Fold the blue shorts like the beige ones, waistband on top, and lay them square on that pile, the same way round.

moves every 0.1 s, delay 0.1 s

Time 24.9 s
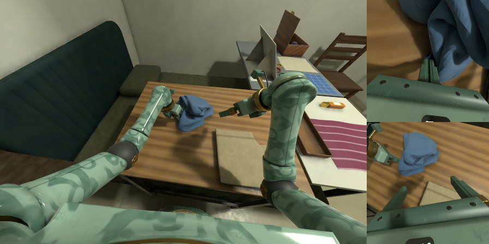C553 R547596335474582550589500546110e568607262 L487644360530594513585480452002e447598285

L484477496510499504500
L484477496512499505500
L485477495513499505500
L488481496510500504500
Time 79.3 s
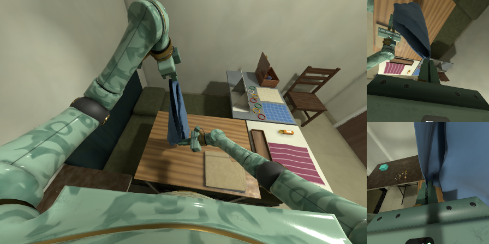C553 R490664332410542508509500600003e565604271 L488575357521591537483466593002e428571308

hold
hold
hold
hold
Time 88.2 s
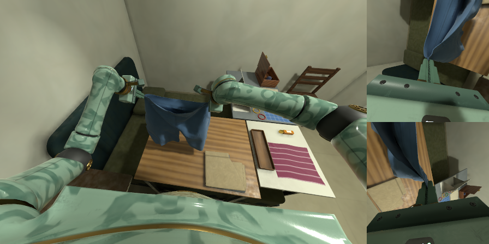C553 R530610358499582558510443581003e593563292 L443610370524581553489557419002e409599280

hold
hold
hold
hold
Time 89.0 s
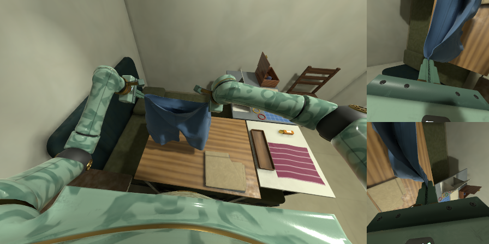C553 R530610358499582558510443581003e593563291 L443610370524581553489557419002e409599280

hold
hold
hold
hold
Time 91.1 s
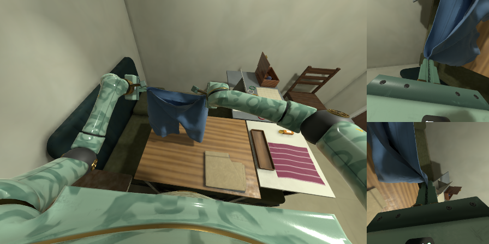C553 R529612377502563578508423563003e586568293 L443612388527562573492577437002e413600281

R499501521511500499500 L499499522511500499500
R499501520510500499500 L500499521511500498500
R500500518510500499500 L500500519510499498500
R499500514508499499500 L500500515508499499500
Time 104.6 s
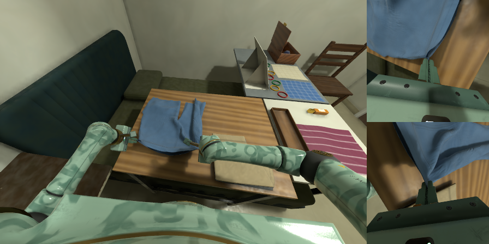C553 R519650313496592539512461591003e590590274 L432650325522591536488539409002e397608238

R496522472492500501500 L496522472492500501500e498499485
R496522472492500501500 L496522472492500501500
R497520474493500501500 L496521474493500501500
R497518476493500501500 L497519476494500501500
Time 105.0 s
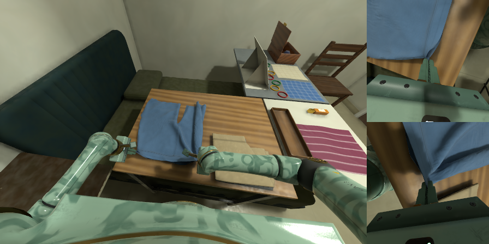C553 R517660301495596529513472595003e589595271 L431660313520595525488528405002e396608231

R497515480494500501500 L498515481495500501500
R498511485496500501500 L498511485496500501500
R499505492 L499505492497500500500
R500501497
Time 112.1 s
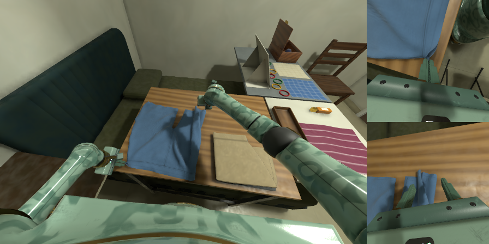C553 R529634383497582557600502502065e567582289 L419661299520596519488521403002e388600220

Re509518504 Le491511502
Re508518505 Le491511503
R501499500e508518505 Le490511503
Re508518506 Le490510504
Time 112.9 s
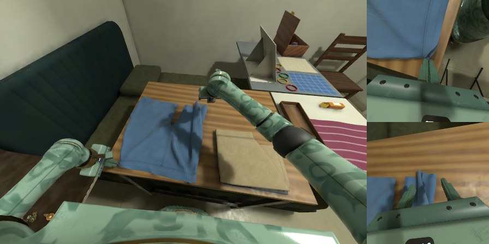C553 R528617377497582557600502502065e573579288 L419643293520596519488521403002e380592216

Re503511505 Le493505504
Re502508503 L500501499e495504503
R500501500 Le497503502
hold
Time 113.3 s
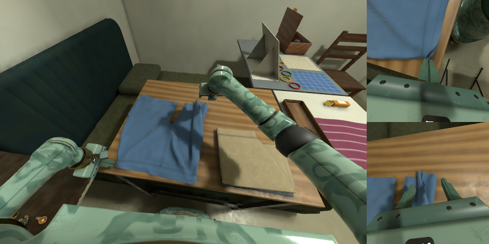C553 R528611375497582557600502502065e574579288 L419638291520596519488521403002e377589216

hold
hold
R500500499
hold
hold
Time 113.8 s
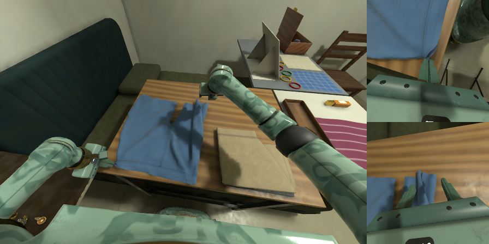C553 R528611374497582557600502502065e574579288 L419637291520596519488521403002e377589216

R500500500500500500497
R497503503501500501500
R494506507502499501490
R490510512502498501500
R487513516502498502491
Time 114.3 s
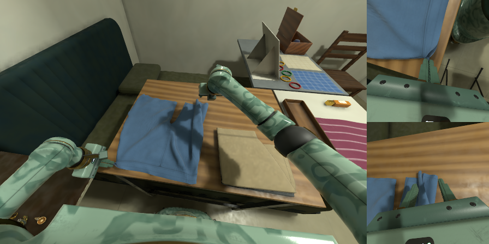C553 R527612376496581558600503503052e573579288 L419637291520596519488521403002e377589216

R487516516503497502500
R489517514503497502490
R491518512503497502500
R493519511503497502497
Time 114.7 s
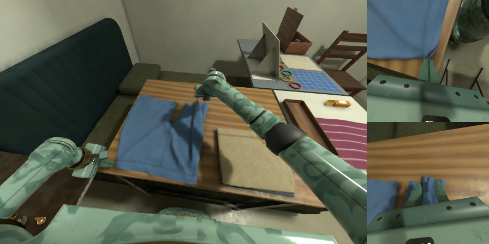C553 R522619383492579561600505507033e566579290 L419637291520596519488521403002e377589216

R494520509503498502500
R496521507
R498523505
R499523505
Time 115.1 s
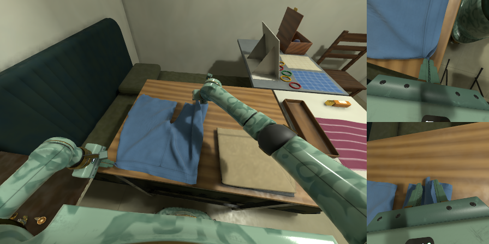C553 R519628387488577563599507509030e561580290 L419637291520596519488521403002e377589216

R499519503
R499513501
R500506500
R500501500500499500497
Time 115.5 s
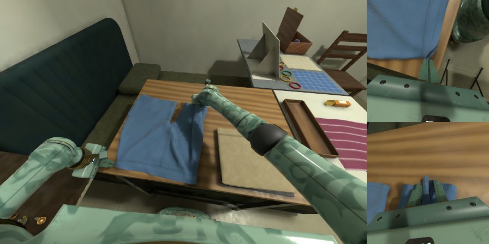C553 R519636389488576563599507509030e555580290 L419637291520596519488521403002e377589216

R500500500500500500509
hold
R500499499500500500500
hold
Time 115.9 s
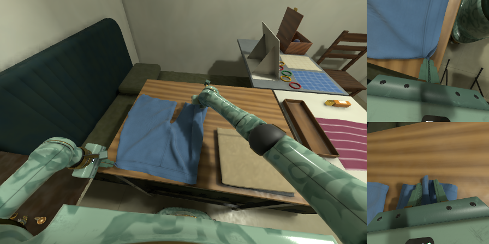C553 R519637389488576563599507510030e555580290 L419637291520596519488521403002e377589216

R501499500500500500490
R500500500
R500500500500500500508
hold
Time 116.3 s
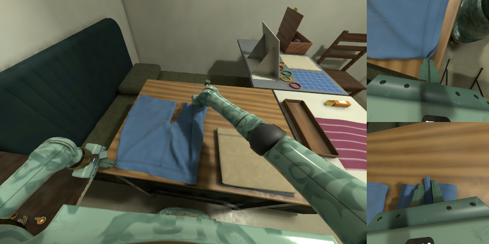C553 R519636389488577563599507510020e555580290 L419637291520596519488521403002e377589216

R500499499
hold
hold
hold
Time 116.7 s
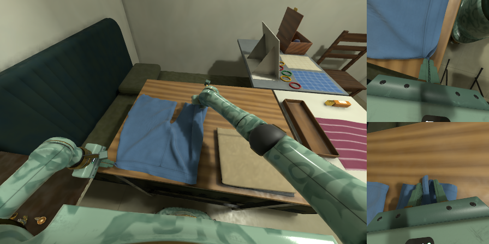C553 R519636389488577563599507510029e555580290 L419637291520596519488521403002e377589216

hold
R500501500500500500490
R500502499500500500490
R499501499500500500490
R500500499500500500490
R500500500500500500492
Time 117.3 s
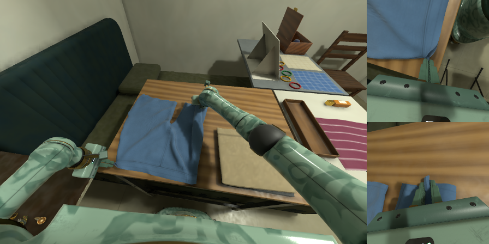C553 R519637389488577563599507510009e555580290 L419637291520596519488521403002e377589216

R500500500
R500499500500500500495
hold
hold
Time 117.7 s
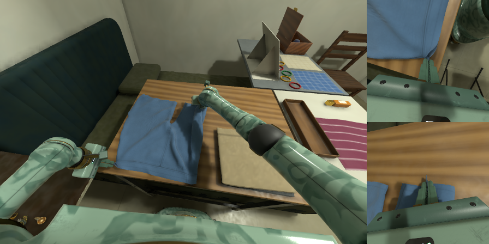C553 R519637389488577563599507510003e555580290 L419637291520596519488521403002e377589216

hold
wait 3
R502494499
R504487499
R508482499
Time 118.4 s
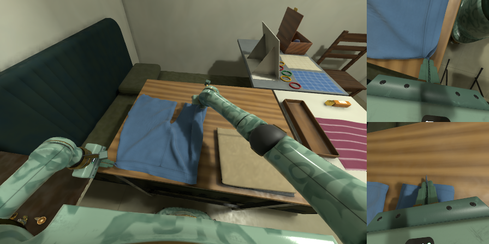C553 R520636389489577563599507510003e556580290 L419637291520596519488521403002e377589216

R511479499
R514482499
R517487499500501500500e520497498
R522492498500502500500
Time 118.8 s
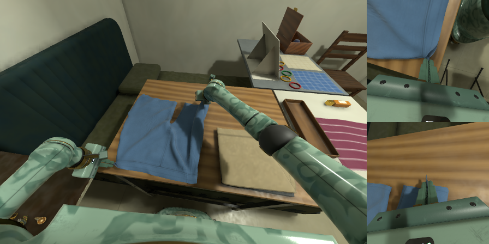C553 R524628388489577563599507510003e563580290 L419637291520596519488521403002e377589216

R526494498500502500500
R528497498500502500500
R529497499501503499500
R529499498500503499500
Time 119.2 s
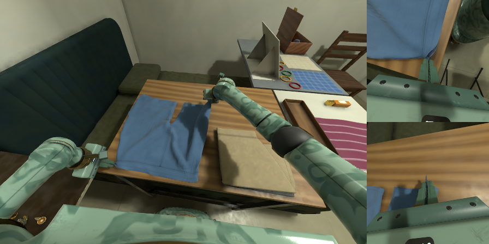C553 R535626388491577564600507506003e571580288 L419637291520596519488521403002e377589216

R527501498500503499500
R526506498500503499500
R524510498500504499500
R522514497500504499500
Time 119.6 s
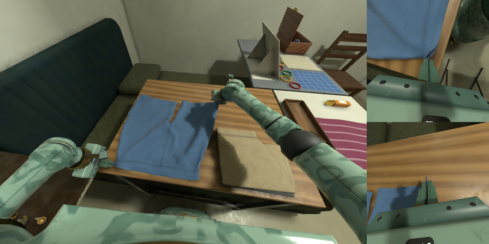C553 R547628387495577564600505502003e578581286 L419637291520596519488521403002e377589216

R519515497500504499500
R516514498500503499500
R511511499501502499500
R506506499
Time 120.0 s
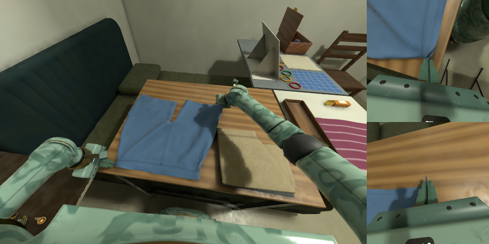C553 R554634386499577564600504497003e580583284 L419637291520596519488521403002e377589216

hold
R501499500
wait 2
R502505500
R504510500500500500530
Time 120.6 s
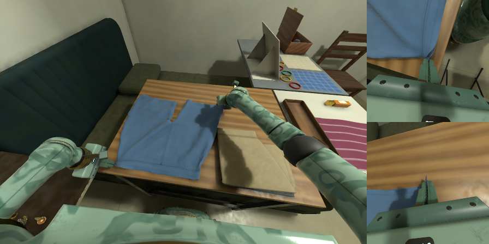C553 R555635386499576565600504497003e580584283 L419637291520596519488521403002e377589216

R503508499
R501503500
hold
R499499500500500500511
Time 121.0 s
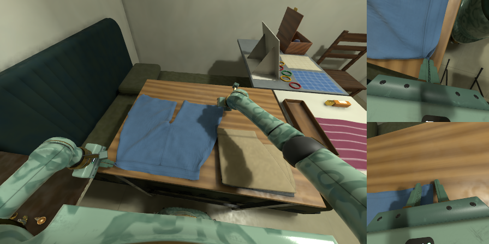C553 R557638386499576565600504497033e580584283 L418637291520596519488521403002e377589216

R502498499
R505496499
R505496499
R502498499
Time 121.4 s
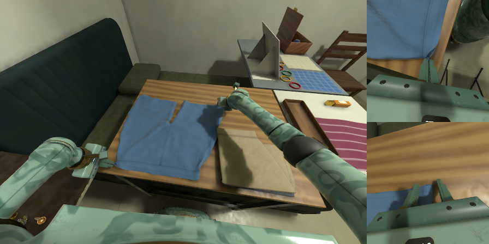C553 R558637386499576565600504497044e581584282 L419637291520596519488521403002e377589216

hold
hold
hold
R500489498
R501478495e513494499
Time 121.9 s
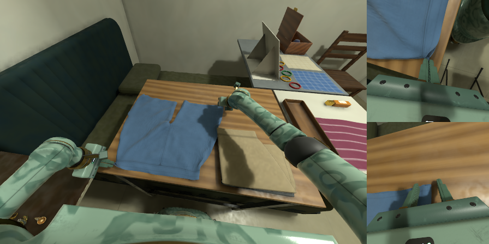C553 R558636385499576564600504497044e582584282 L419637291520596519488521403002e377589216

R502469491
R502467488499499499503
R503469483498493499500
R504472477497486498505
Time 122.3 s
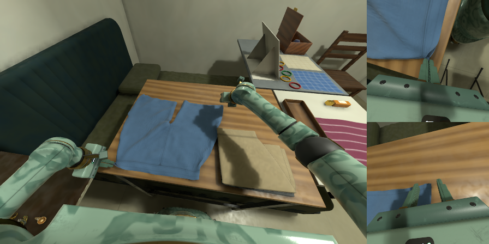C553 R558624381499577564600503498048e591581280 L419637291520596519488521403002e377589216

R508476471496483497500
R510478468496483497500
R512480465496483497500
R512482462496483497503
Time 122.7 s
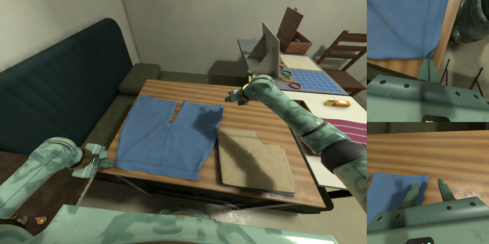C553 R561615371489580559598500518049e601578275 L419637291520596519488521403002e377589216

R512485460496482497500
R511487459496482497500
R508490460495482497500
R505493461495483497503
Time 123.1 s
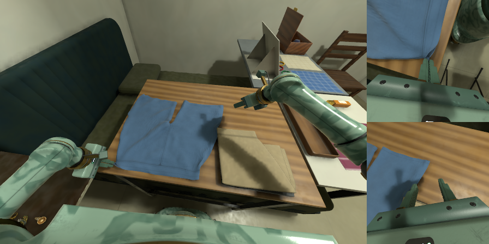C553 R566608354479583551590496542052e614572264 L419637291520596519488521403002e377589216

R501497462497483497500
R498499464498482497500
R495500465498482498500
R495501465498482498500
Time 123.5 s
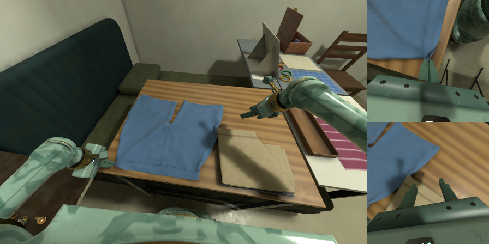C553 R567606338472587541577494564055e622568256 L419637291520596519488521403002e377589216

R495501465499482498500
R495501465499482498503
R495502465499482498500
R495503465499482498500
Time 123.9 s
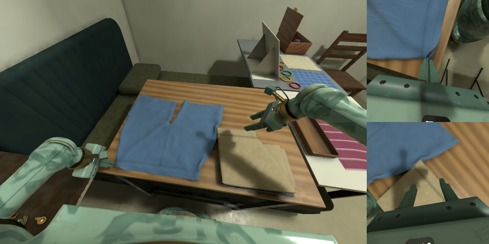C553 R565607323465588532558493581058e626565248 L419637291520596519488521403002e377589216

R495505464499482499500
R495505464499482499500
R495506466499483498500
R496506470499485498500
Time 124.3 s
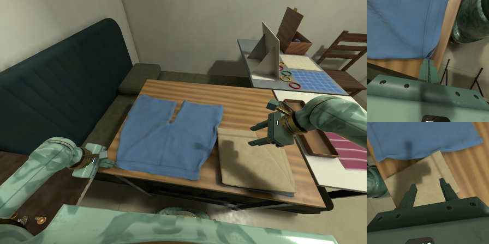C553 R563608308461589522534492594058e630561240 L419637291520596519488521403002e377589216

R497506476499488499500
R498505482499491499500
R499502490
hold
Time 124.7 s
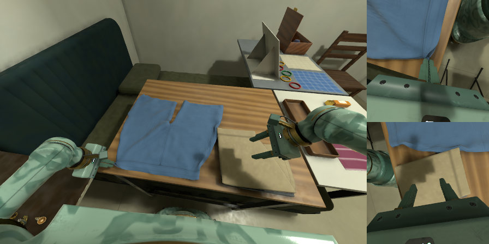C553 R562611297460591513516493599058e631559236 L419637291520596519488521403002e377589216

R500500500500500500500
R500500500
hold
R500500500 L500500500
R500501500e499497501 Le501498500
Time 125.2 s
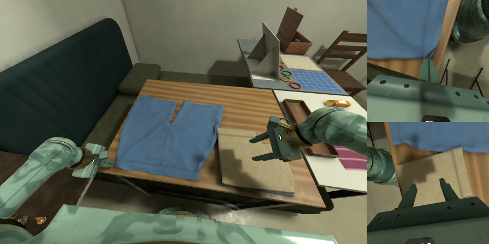C553 R562611297460591513515493599058e631559236 L419637291520596519488521403002e377589216

Re499495500 Le503497499
Re498494499 Le505496497
Re497494499 L500501499e506495497
Re497493499 Le507494496
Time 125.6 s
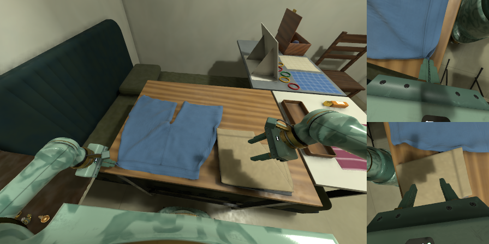C553 R562615298460591513515493599058e631560237 L419641292520596519488521403002e378591217

Re496492498 Le509493496
Re496491498 Le509492496
Re495491498 L499500500e509491497
R500501499e495491498 Le509490497
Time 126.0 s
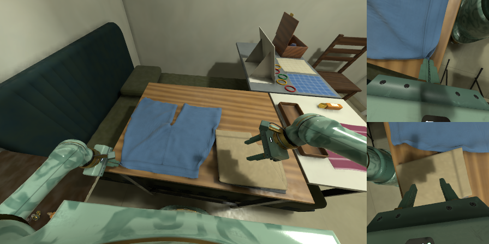C553 R562622301460591513515493599058e630564239 L419648295520596518488521403002e382596218

R499500500500500500500e495490499 Le510489497
Re495489499 Le510489497
Re495490498 Le510488498
Re494490498 Le509487498
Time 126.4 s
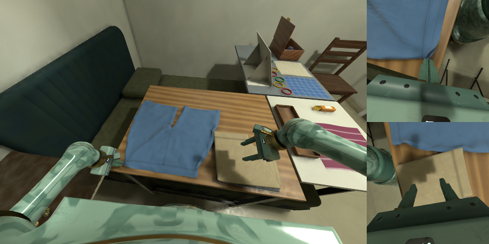C553 R562631304459591513515493599058e628569241 L419657298520596518488521403002e386600219

Re494489498 Le509487499
R500499499e494489498 L500499500e509487499
Re494489498 L500499500e509487499
Re495490499 Le508488500
